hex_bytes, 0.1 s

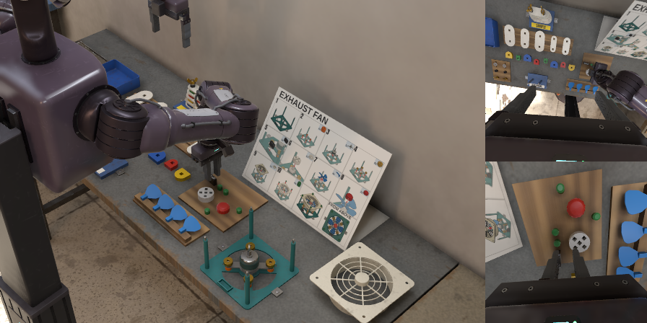R -100 1374 1543, 0 100 0, -76 0 -65, 23. L -203 986 1674, 0 100 0, 73 0 -68, 110. Base. Camera 1452, -1 65 76, 100 1 0

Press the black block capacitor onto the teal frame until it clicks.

77D7B48397F4805830C99800800800800800800000800800800
